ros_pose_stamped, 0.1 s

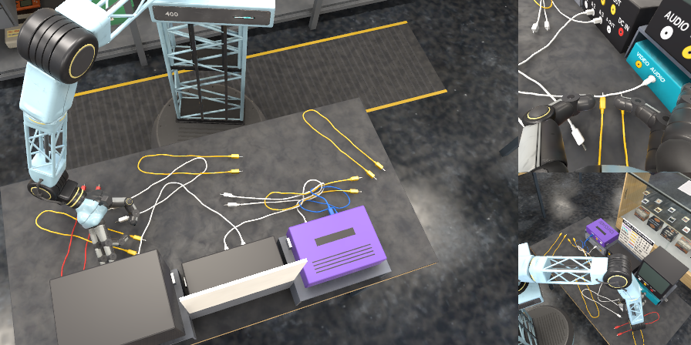R 715 -178 65, 30 73 -62, 95 -28 14, 28, tips 0 -27 158, 30 125 157, 0 25 160, -30 124 157. Base. Camera 1095 138 1374, -41 5 -91, 0 100 6
pose: {position: {x: 0.7153, y: -0.1777, z: 0.0652}, orientation: {x: -0.702, y: -0.563, z: -0.384, w: 0.209}}
gripper: {position: 0.0278}
thumb: {thumb_x: 0.0000, thumb_y: -0.0266, thumb_z: 0.1580}
index: {index_x: 0.0303, index_y: 0.1248, index_z: 0.1569}
middle: {middle_x: 0.0000, middle_y: 0.0245, middle_z: 0.1600}
ring: {ring_x: -0.0303, ring_y: 0.1245, ring_z: 0.1572}
base: {forward: 0.0000, left: 0.0000, turn_left: 0.000}

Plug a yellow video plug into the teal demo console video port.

pose: {position: {x: 0.7234, y: -0.2095, z: 0.0494}, orientation: {x: -0.691, y: -0.577, z: -0.381, w: 0.212}}
gripper: {position: 0.0277}
index: {index_x: 0.0303, index_y: 0.1250, index_z: 0.1571}
middle: {middle_x: 0.0000, middle_y: 0.0238, middle_z: 0.1601}
ring: {ring_x: -0.0303, ring_y: 0.1243, ring_z: 0.1573}
base: {forward: 0.0002, left: 0.0000, turn_left: 0.000}
